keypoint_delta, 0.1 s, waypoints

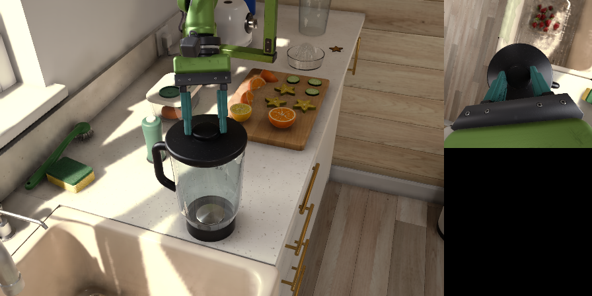R -40 447 658, 3 88 -48, -100 0 -6, 50. Camera 689, -1 60 80, 100 2 0

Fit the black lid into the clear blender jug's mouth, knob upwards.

R500519500490500500509500500
